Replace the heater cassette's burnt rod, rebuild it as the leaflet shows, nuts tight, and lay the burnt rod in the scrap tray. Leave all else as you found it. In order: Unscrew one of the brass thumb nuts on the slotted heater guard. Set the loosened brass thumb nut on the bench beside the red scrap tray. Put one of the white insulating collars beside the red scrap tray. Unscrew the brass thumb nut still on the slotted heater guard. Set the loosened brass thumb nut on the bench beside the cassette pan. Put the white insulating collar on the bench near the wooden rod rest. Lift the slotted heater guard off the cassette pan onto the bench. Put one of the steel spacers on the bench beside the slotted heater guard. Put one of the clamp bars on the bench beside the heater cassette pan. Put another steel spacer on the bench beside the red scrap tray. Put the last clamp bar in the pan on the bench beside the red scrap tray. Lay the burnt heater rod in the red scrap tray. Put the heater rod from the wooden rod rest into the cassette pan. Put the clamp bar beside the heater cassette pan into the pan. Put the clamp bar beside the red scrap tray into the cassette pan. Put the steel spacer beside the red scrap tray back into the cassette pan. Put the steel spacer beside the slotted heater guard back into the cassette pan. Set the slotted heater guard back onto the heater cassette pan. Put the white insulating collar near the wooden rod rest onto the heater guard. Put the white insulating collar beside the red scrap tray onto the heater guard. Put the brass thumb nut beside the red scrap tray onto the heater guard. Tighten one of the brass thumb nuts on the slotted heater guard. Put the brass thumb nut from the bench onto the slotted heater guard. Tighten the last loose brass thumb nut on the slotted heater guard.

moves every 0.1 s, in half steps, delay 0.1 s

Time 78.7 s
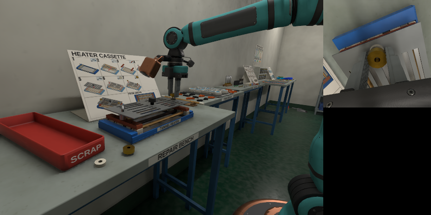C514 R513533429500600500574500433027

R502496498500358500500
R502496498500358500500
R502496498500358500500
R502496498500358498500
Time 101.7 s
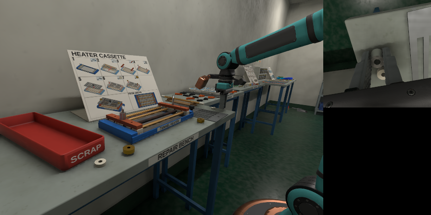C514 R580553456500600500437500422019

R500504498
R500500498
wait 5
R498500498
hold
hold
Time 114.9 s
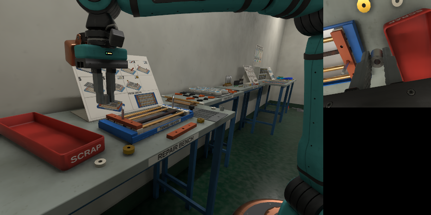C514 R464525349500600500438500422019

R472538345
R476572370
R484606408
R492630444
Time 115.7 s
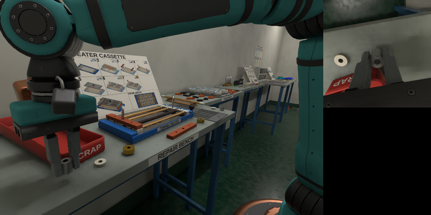C514 R458550316500600499438500422019

hold
hold
hold
hold
R500490500500500500525
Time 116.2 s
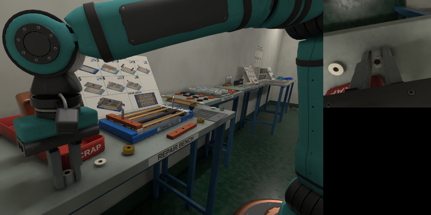C514 R458555316500600499438500422019

R502478500
R502448500
R504416501
R504384513
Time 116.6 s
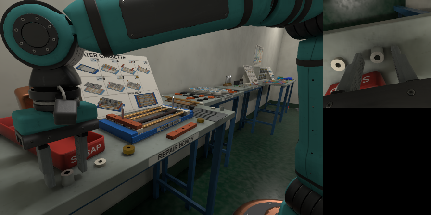C514 R458550316500600499438500422044

R509370530
R517388566
R525418600
R532452631
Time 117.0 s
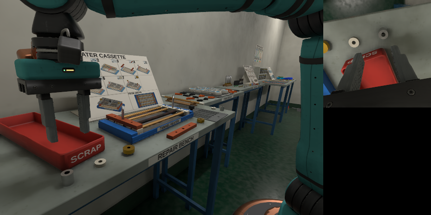C514 R459532323500600499437499422044

R533476648
R535488657
R537494659
R537494659
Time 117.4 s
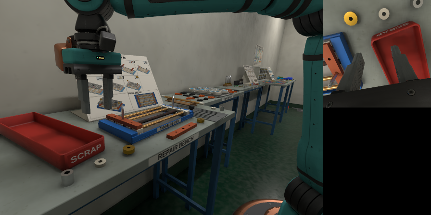C514 R464528346500600499437499422044

R536496653
R530496629
R525496600
R516498560
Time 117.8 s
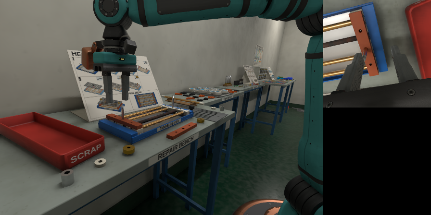C514 R469527370500600498437499422044

hold
R505498509
R504498501502500500500
hold
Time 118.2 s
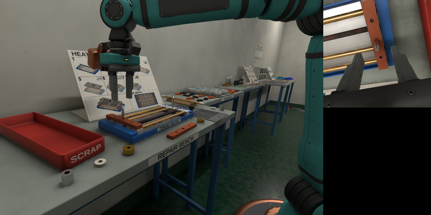C514 R470527376500600499438499422044

hold
R502524500
R502552500
R502580500
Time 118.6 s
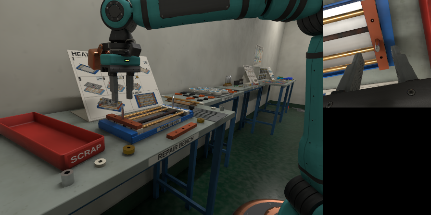C514 R470529376500600500437500422044

R502592500
R504580499
R504562499
R502534498
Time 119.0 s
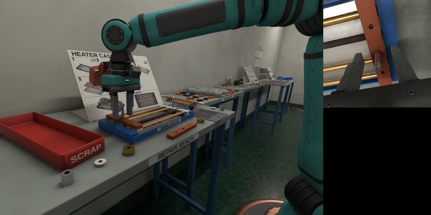C514 R470543376500600499437500422044

hold
hold
hold
hold
R502496498500500500460
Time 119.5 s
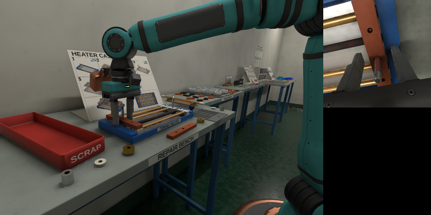C514 R470546376500600499437500422044

R502496498500500500460
R502496498500500500462
hold
R504484501
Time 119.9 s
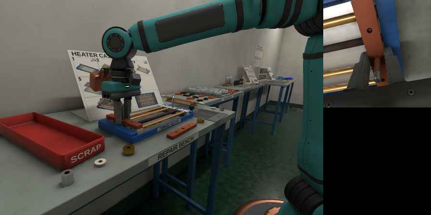C514 R470546376500600499437500422023

R504462501
R502440500
R502424498
R502418498
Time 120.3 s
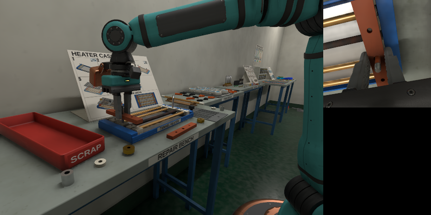C514 R470541376500600499437500422023

R502416498
R490428486
R470448462
R441470431
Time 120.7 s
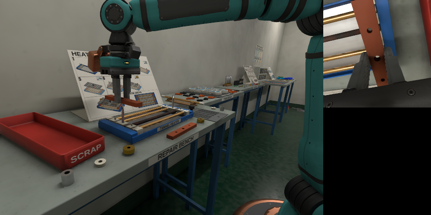C514 R469528375500600499437500422023

R416488402
R399498383
R389502371
R387502368
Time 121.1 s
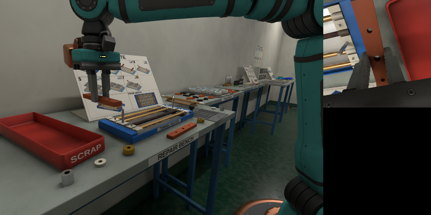C514 R456526360501600500437500422023

R385502366
R385506366
R387510366
R397532380
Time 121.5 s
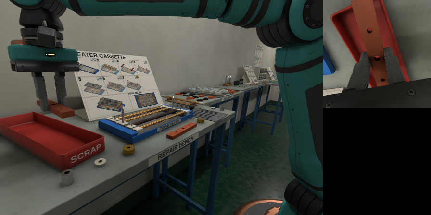C514 R437527338501600500437500422023

R416566402
R443600431
R468626460
R489622484
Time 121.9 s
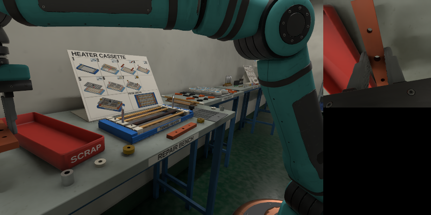C514 R424538322501600500438500422023

R499596496
R502560500
R502530500
hold
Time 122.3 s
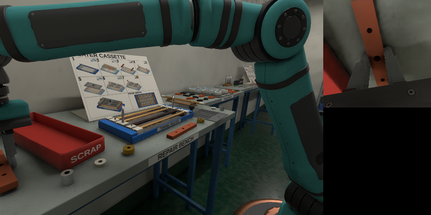C514 R423554321501600499437500422023

hold
hold
R502490498500500500521
R502478498
R504442499
